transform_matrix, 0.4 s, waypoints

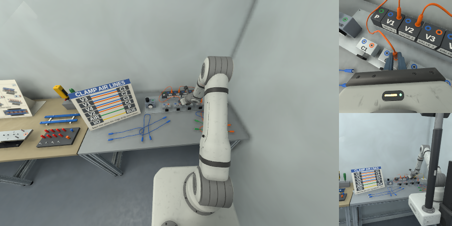R 716 26 75, 58 40 -71, 57 -82 1, 12. Base. Camera 1 147 755, 65 -3 -76, -4 -100 0
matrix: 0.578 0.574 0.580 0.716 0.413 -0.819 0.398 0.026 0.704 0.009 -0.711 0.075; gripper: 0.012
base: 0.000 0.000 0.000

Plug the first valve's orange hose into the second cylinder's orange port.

matrix: 0.576 0.574 0.582 0.715 0.411 -0.819 0.400 0.026 0.706 0.009 -0.708 0.062; gripper: 0.000
